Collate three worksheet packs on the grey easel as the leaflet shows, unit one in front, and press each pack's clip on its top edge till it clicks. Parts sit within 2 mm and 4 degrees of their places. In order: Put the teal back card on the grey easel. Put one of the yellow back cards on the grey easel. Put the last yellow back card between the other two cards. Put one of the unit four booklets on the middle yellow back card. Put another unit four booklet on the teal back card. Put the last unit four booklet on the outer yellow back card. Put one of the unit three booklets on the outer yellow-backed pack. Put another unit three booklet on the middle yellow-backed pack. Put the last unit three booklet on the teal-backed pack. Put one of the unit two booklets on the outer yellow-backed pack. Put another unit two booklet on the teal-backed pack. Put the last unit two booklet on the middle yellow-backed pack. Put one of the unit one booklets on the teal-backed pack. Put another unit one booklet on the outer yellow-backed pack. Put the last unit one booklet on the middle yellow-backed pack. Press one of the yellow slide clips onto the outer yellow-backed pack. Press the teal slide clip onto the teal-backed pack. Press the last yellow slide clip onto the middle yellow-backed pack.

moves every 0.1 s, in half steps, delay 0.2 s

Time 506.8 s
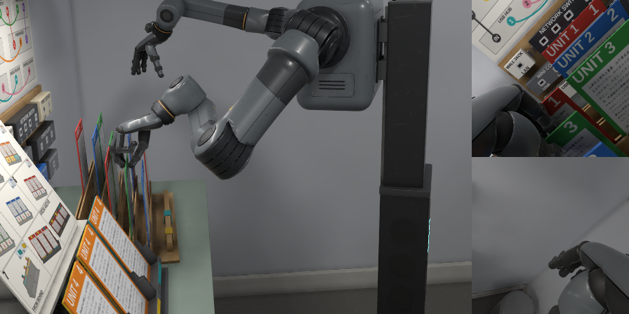C516 R427582784500600500424500565096t517487622i529606623m506607625r482607621e534547763 L432614638476596487596525511004t516463624i524443625m506442625r487460566e494588561

Lt502485494i499507497m500505496r500500499
Lt504472487i499513494m500511493r500500497
Lt506464481i499517492m500515491
Li499518491r500500497
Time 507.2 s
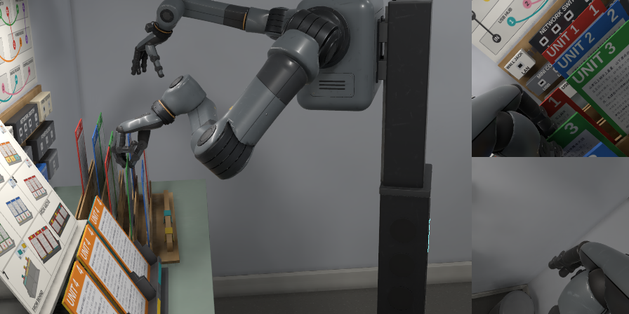C516 R427582784500600499424500565096t517487622i529606623m506607625r482607621e534547763 L432614638476596487596525511000t516461624i524446625m506445624r487460566e494588561

Lm500516491r500500497
hold
L502494500r500500497
L500486500500500498500
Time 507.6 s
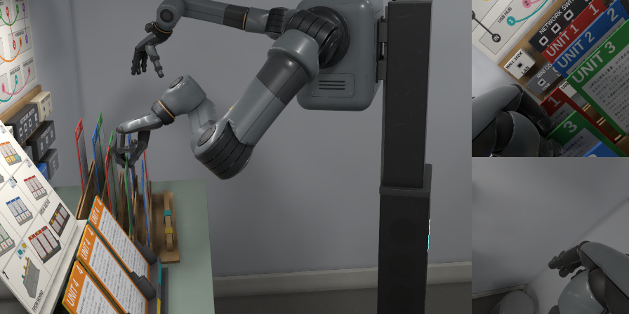C516 R427582784500600500424500565096t517487622i529606623m506607625r482607621e534547763 L432614638476596487596525511000t516459623i524446625m506446624r487460561e494588561

L500472500499498496500r500499497e486490504
L500454502499498496500
L498434500499500494500
L491416497500502490500r500499499
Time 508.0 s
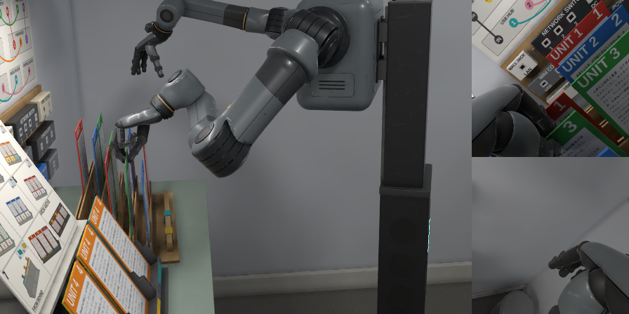C516 R427582784500600500424500565096t517487622i529606623m506607625r482607621e534547763 L432608638479597487597523512000t516459623i524446625m506446624r487459558e492586562

L484406486500504488500
L480400473500510488500e473464494
L480400463500514488500e477460481
L484400452500518488500
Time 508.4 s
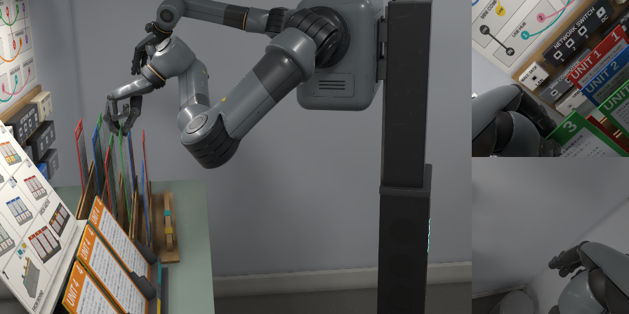C516 R427582784500600499424500565096t517487622i529606623m506607625r482607621e534547763 L429588636486598488599515507000t516459623i524446625m506446624r487458557e487581563

L491408445500520488500
L500420435500522486500e500446447
L511442425499520480500e514426419
L521466416499514478500e533424412
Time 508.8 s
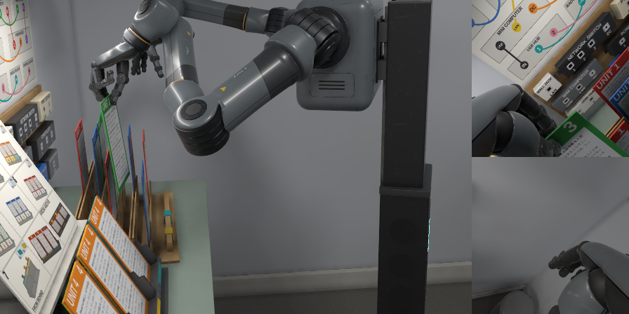C516 R427582784500600499424500565096t517487622i529606623m506607625r482607621e534547763 L428570625493599490600506494000t516459623i524446625m506446624r487458557e484575559

L522492408499506478500e555428409
L519514400499498478500e570434414
L512526397499492480500e573466434
L504532396500492484500e568498455
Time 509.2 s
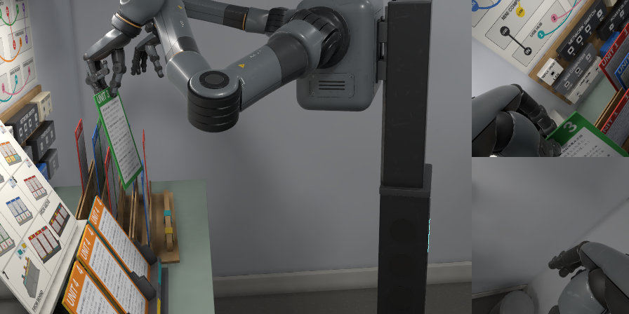C516 R427582784500600499424500565096t517487622i529606623m506607625r482607621e534547763 L433566603510599489598489486000t516459623i524446625m506446624r487458557e496556536

L499534399500492486500
L496536397498492488500
L494536398498492488500
L494536396498494490500
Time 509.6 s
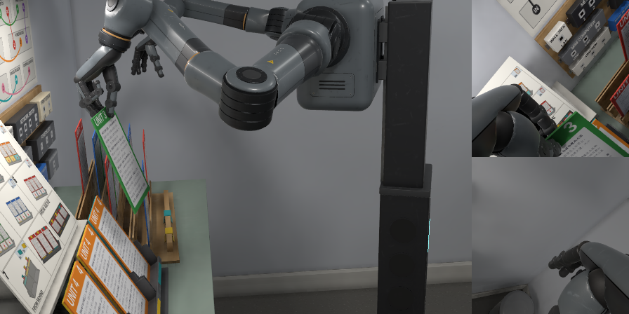C516 R427582784500600499424500565096t517487622i529606623m506607625r482607621e534547763 L433573581521597490597478491000t516459623i524446625m506446624r487458557e510557528

L494536396499494492500
L494538396499494492500
L492536398499496492500
L492536398499496492500
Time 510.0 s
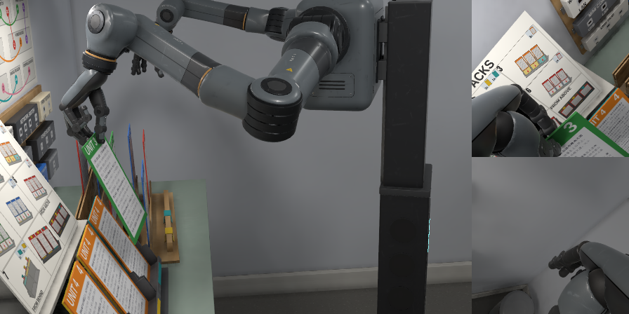C516 R427582784500600499424500565096t517487622i529606623m506607625r482607621e534547763 L432580560527596492596472495000t516459623i524446624m506446624r487458557e517560526

L492536398499496494500
L494534396497496494500
L494534396497496496500
L494534398499496496500
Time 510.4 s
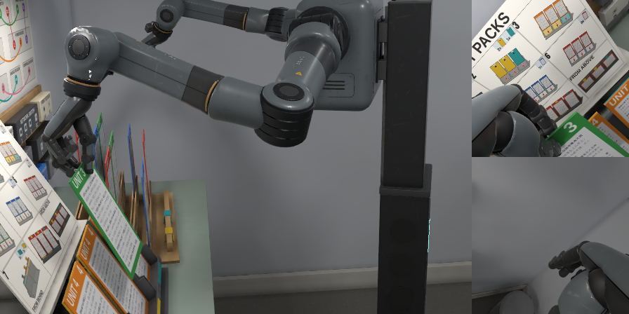C516 R427582784500600499424500565096t517487622i529606623m506607625r482607621e534547763 L431589534533594493594467499000t516459623i524446624m506446624r487458557e522562525

L495532402499496496500
L494528410498496498500e488502504
L494524424498496500500
L496520438498496500500
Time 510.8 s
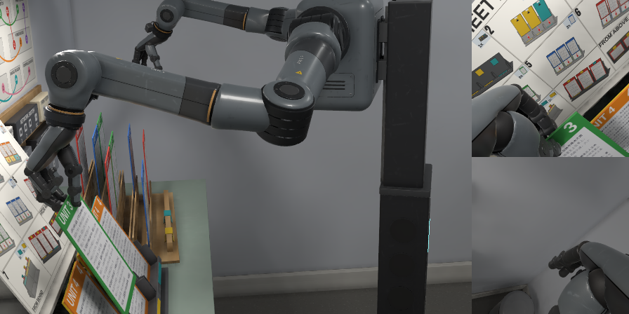C516 R427582784500600500424500565096t517487622i529606623m506607625r482607621e534547763 L430596515536593494593464501000t516459623i524446624m506446624r487458557e522562525

L497512456
L498508472
L500504486
hold
